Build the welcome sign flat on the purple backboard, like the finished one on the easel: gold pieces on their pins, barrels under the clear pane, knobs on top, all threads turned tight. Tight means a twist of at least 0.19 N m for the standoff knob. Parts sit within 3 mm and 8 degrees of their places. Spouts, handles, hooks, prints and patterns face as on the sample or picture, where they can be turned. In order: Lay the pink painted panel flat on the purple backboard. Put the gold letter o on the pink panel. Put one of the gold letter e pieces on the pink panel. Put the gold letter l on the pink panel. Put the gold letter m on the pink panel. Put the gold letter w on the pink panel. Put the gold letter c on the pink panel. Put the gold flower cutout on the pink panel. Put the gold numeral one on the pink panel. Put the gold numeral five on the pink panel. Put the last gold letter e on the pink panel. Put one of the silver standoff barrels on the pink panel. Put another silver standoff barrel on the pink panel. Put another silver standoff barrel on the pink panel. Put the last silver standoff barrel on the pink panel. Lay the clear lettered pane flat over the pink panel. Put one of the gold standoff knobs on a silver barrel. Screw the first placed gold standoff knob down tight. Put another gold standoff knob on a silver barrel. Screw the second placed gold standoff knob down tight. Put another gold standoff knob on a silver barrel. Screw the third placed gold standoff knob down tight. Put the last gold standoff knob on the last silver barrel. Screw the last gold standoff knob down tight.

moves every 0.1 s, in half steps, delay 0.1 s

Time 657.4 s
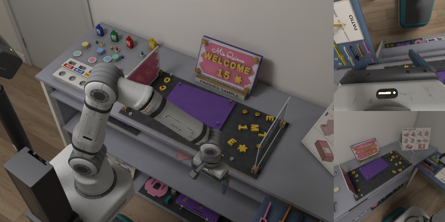C548 R524808443500600500421500561110e448698459

hold
B500500497
B500500489
B500500476
B500500461
R500500497 B500500447
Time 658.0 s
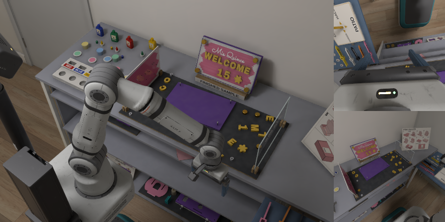C548 R523808440500600500423500563110e448698458

B500500434
B500500422
B500500410
R499500499 B501499401
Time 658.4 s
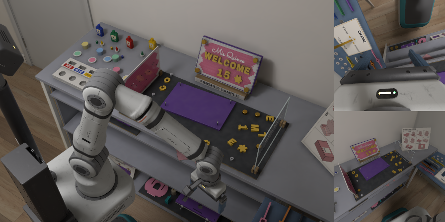C548 R520808424500600500432500573110e448699453

B502499394
R499500499500502500500 B501500388
R499500499 B501500386
B501499388
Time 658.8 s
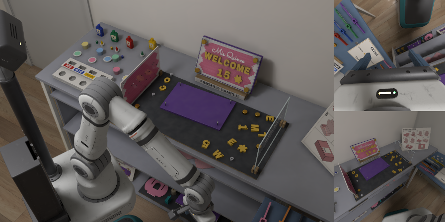C548 R510808400500600500450500587110e447698444

B500499391
B499500397
B500498403
B501498413
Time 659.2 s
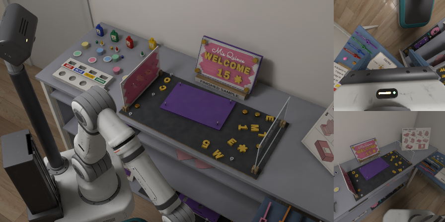C548 R495807378501600500472500596110e444699436

B499501427
R496494507 B499500438
B500498452
B499499467
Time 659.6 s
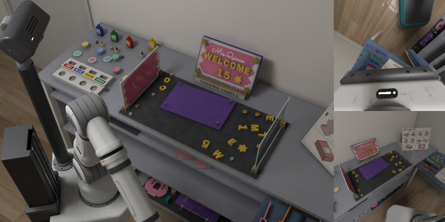C548 R483807365501600500487500599110e441698430

R500500503500498500500 B499499481
B502499496
R504502499 B506499513
B510499533
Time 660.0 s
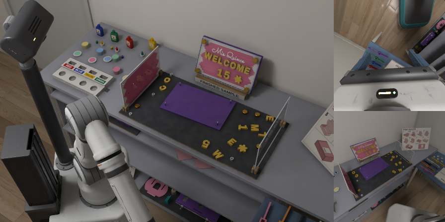C548 R481808363501600500489500599110e440699428

R501498504 B513500555
B516501575
B518501589
R501500501 B520501599
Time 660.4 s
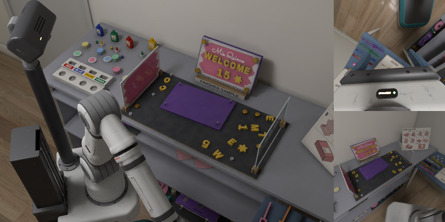C548 R497808373501600500479500598110e448698432

B521502607
R503500503 B522502610
B520502611
B520504606
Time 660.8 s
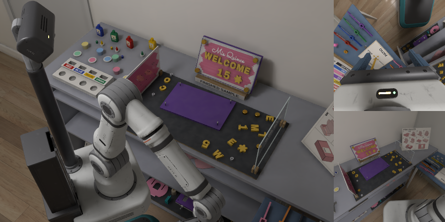C548 R521808394500600500459500591110e460698442

B518505593
B513503579
B511505562
R499500499 B508508539
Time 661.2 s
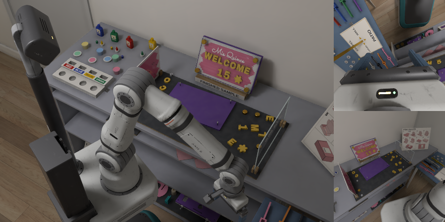C548 R538808418500600501441500581110e470698453

R499498504 B503507523
hold
R497500494
hold
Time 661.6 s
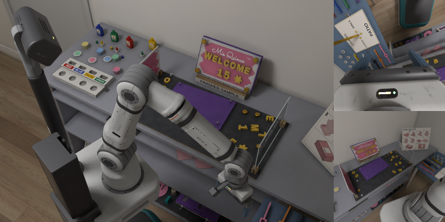C548 R541808424500600500437500578110e472698457

hold
hold
hold
hold
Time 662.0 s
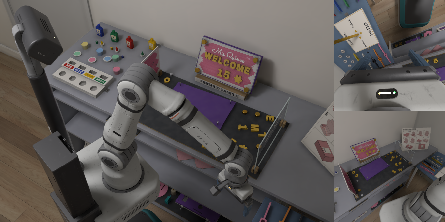C548 R542808424500600500437500578110e472699457

hold
hold
R500486500 B500500500
R497470503500500500460
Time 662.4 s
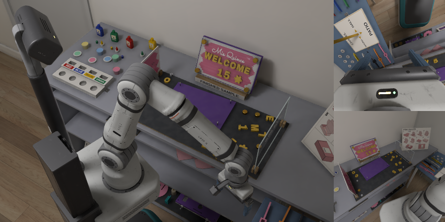C548 R542807424500600500437500578110e472698457

R491452514500500500460
R477438525500500500460
R455444552500500500460
R439460578500500500460
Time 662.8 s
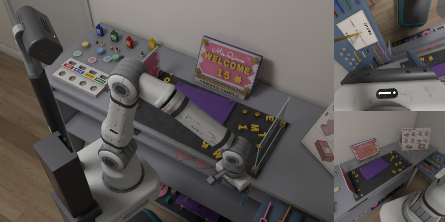C548 R539796429501600500437500578094e466696461

R428478592500500500460
R424490594500500500465
R424498594500494503500
R422504595497488506500
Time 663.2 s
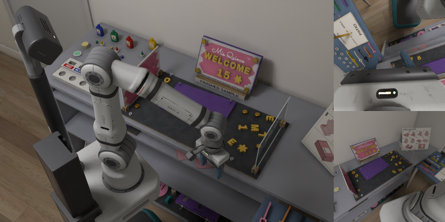C548 R525792446501600500437501578062e445693470

R422508595494478508500
R421508593491470511500
R421512591486462514500
R422514589483456514500
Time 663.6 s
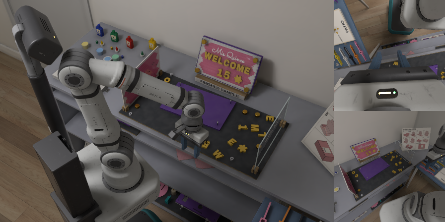C548 R506794469495600493424501565045e427695471

R426514585481452512500
R431514581480452511500
R435514577479452510500
R439514573477450508500
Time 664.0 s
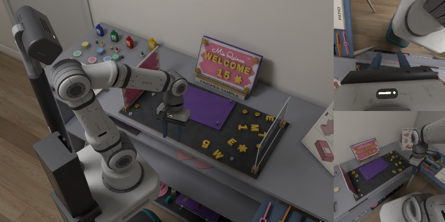C548 R490797486492596475406502534045e424696461

R442514570476448507500
R444516571476448504500
R446516571476446501500
R445516573473442498500
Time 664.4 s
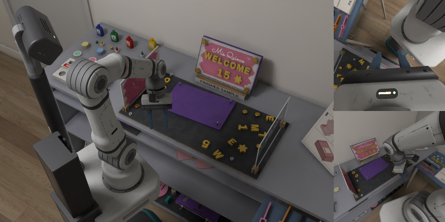C548 R478800501503590456400501495045e437694461

R444518577472438494500
R443520583470434490500
R442522587469428483500
R441522591469422477500
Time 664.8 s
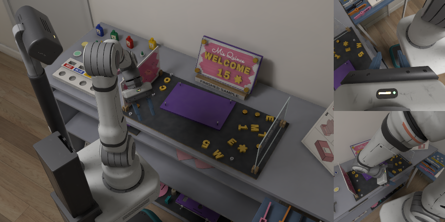C548 R466803517534577445414501449045e444694480

R440522597472418471500
R439524601478414466500
R439524601482412462500
R440524599488412459500
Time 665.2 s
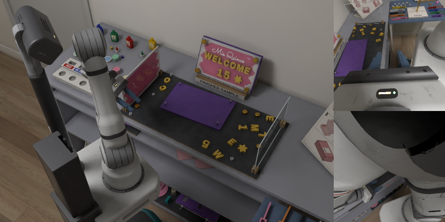C548 R454808538578554468461502408045e431700505

R442526598495412457500
R440528597504410458500
R439528592509410458500
R439530587516412459500
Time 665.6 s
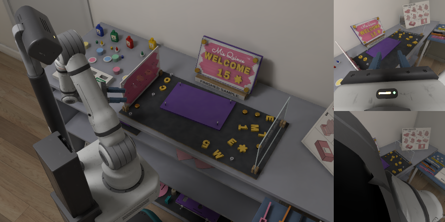C548 R442813559594524526526502403045e410711517

R442536578522416465500
R447542563522422471500
R457546545517440480500
R471548528513460490500
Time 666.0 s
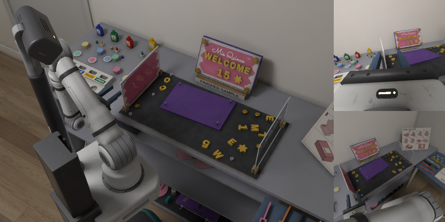C548 R431820575566495575575502434045e394728528

R486540514507480496500
R497528506
hold
R501504499
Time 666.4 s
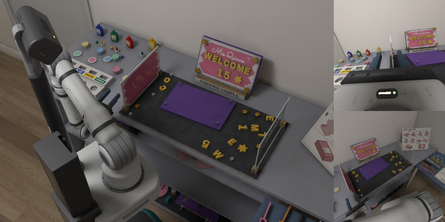C548 R428827578556489582583502444045e389741537

hold
hold
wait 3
R507504507500500497485
R515510516
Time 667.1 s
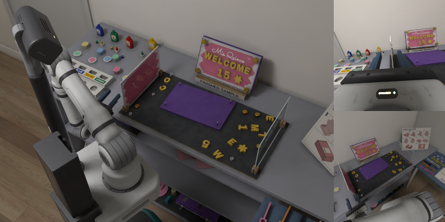C548 R428827577556489582583502444045e389742537

R526514527499500499500
R533512537499500499478
R535508544499500499500
R533502546
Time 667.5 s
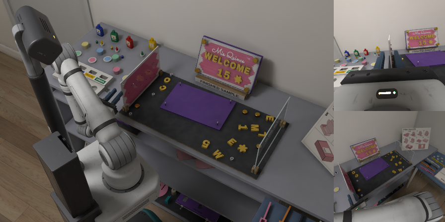C548 R433830583556489582583500444022e395745544

R528500543
R525500537
R517500526
R511498514
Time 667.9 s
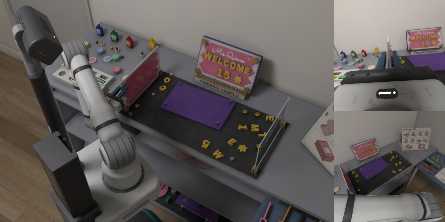C548 R440830592556489582583500444018e404745549

hold
R501500501
hold
R500500500500500500482
hold
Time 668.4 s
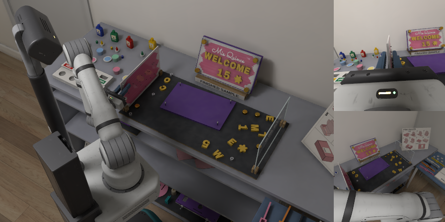C548 R441830594556489582583500444018e406744550

hold
hold
hold
hold
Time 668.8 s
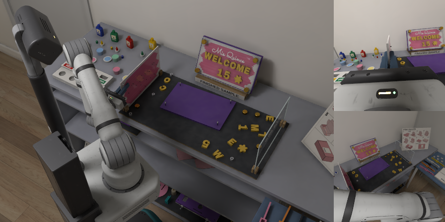C548 R441830594555489583583500444004e406744550

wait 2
R500490500
R500476500
R500456500
R501444501503500497500
